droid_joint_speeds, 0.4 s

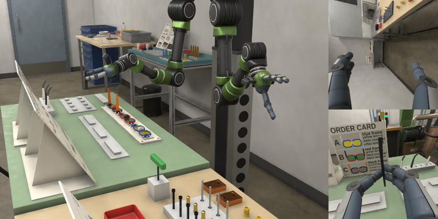R joints -18 5 115 25 -43 77, 670 -48 1071, 97 -9 -24, -9 -100 0, 0, tips 0 -8 144, 12 8 146, -12 8 146. L joints 80 0 140 0 -108 0, 163 690 1087, 16 94 -31, -5 -31 -95, 126, tips 0 75 145, 12 -74 147, -12 -74 147. Torso joints 619. Base. Camera 1010 1641 1429, -38 -88 -30, -91 40 -2

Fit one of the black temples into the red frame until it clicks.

[-0.58, 0.01, -0.05, -0.89, 0.12, 0.81, 1.00, 0.000, 0.000, 0.000, 0.000, 0.000, 0.000, 0.000, 0.000, 0.000, 0.00, 0.00, 0.00, 0.00, 0.00, 0.00, 0.00, 0.000, 0.000, 0.000, 0.000, 0.000, 0.000, 0.000, 0.000, 0.000, 0.000, 0.000, 0.000, 0.000]
